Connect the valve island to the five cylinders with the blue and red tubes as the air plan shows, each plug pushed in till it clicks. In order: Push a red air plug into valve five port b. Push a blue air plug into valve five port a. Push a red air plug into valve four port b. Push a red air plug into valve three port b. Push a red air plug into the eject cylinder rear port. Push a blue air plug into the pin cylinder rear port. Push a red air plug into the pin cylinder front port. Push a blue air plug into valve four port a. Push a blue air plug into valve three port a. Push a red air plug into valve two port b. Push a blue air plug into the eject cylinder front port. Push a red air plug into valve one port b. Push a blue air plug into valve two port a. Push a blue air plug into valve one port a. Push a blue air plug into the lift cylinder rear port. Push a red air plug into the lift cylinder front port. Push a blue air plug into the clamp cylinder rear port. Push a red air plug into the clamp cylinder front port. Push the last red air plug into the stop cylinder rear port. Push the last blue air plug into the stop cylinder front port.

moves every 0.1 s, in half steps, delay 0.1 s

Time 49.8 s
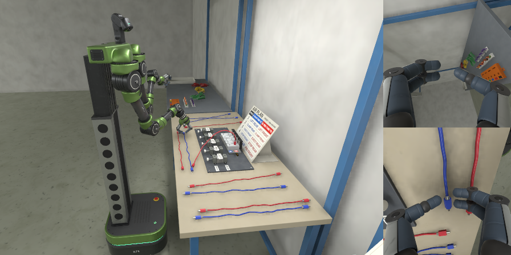C523 R483693665496600506401497486018t500482629i512517630m488518630e430642581 L446605781570510571475596511023t500521630i512481630m488481630e403647683

R499518498t500504501i500496501m500496501
R497508497
Rt500503502i500496501m500496501
Rt500504501i500495500m500495500
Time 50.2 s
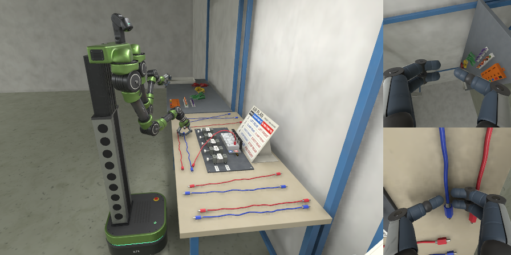C523 R484698665496600506401497485011t500486628i512514631m488514631e430642581 L446605781570510571475596511023t500521630i512481630m488481630e403647683

Rt500504501i500495500m500495500
Rt500504501i500495500m500495500
Rt500504501i500495500m500500499
Rt500499500i500494499m500501499
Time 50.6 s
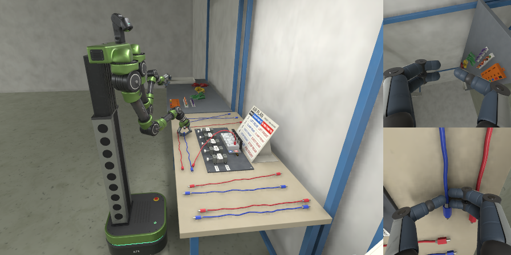C523 R484697665497600506401498485003t500490629i512510631m488510631e430643581 L446605781570510571475596511023t500521630i512481630m488481630e403647683

R497502497t500499500i500493499
R497494497t500502499i500498498m500497499
R497478497t500506497i500497497m500495498
R499456498t500508496i500495496m500494498
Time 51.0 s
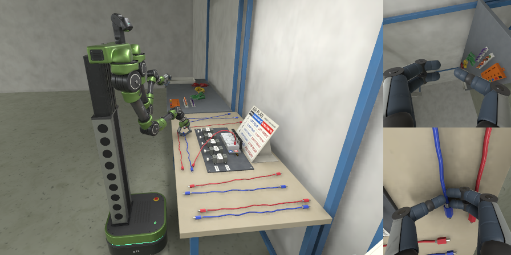C523 R483697665496600506401497485003t500489630i512507632m488511630e430643581 L446605781570510571475596511023t500521630i512481630m488481630e403647683

R499442498t500505498i500497498m500497499
R499454498t500504498
hold
R497492497
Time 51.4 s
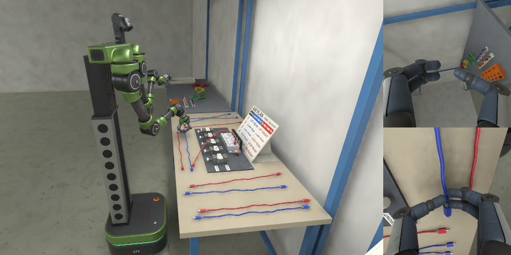C523 R483689665496600506401497485002t500490629i512508631m488510630e430642581 L446605781570510571475596511023t500521630i512481630m488481630e403647683

R499496498
hold
R499496498501502502500
R498478494505506506500
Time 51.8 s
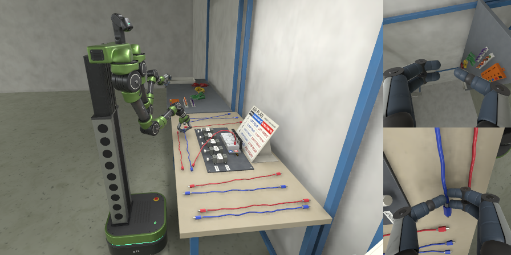C523 R483689665496600506401497485002t500490629i512508631m488510630e430642581 L446605781570510571475596511023t500521630i512481630m488481630e403647683

R495454488510514515500
R489434481515520524500
R483424475519524528500
R476426466519524531500
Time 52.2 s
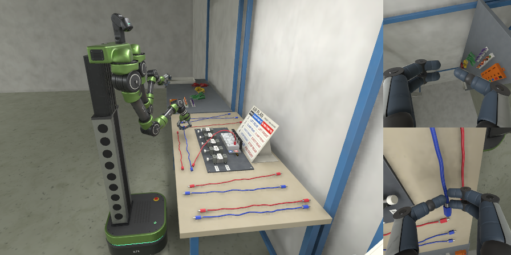C523 R482680663487598514401488494002t500490629i512508631m488510630e431643580 L446605781570510570475596511023t500521630i512481630m488481630e403647683

R469432458519524531500
R460442450520524533500
R450452442520524533500
R445458436519526534500
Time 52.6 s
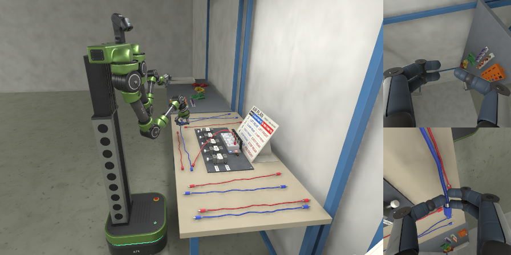C523 R476669656472591530405469506002t500490629i512508631m488510630e431645575 L446605781570510570475596511023t500521630i512481630m488481630e403647683

R443464433519526534500
R441468432519524534500
R440470430520524533500
R438472432520524533500
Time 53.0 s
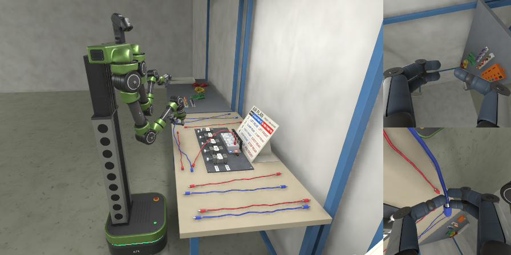C523 R466662645461580546415450516002t500490629i512508631m488510630e426649563 L446605781570510570475596511023t500521630i512481630m488481630e403647683

R438472432519524534500
R441472432519524534500
R445470434519526534500
R448468437520526533500
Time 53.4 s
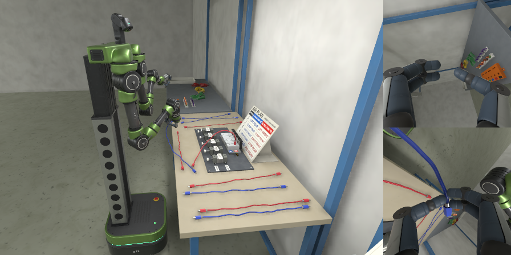C523 R455657633455565561430432521002t500490629i512508631m488510630e417651550 L446605781570510570475596511023t500521630i512481630m488481630e403647683

R455466441520526533500
R464464449519524531500
R475466458516524531500
R485476473511516522500
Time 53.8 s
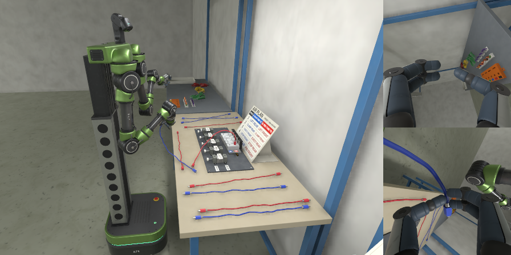C523 R448650624455547576449417521002t500490629i512508631m488510630e405651539 L446605781570510570475596511023t500521630i512481630m488481630e403647683

hold
hold
hold
hold
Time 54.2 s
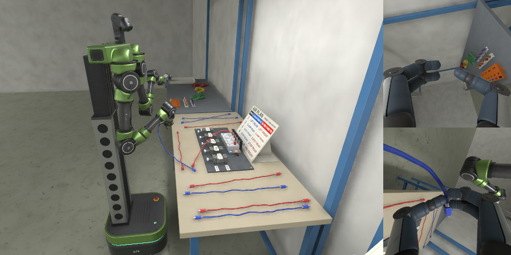C523 R446648622456541580456413521002t500490629i512508631m488510630e401650537 L446605781570510571475596511023t500521630i512481630m488481630e403647683

R508492491506508510500
R521484485514518522500
R542484485516526531500
R559488489517528532500
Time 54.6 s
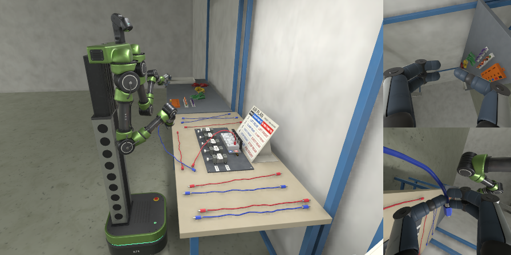C523 R449646620458534584465408519002t500490629i512508631m488510631e400650537 L446605781570510570475596511023t500521630i512481630m488481630e403647683

R574496491516526534500
R586500492516526534500
R594502493514526535500
R597504490514526535500
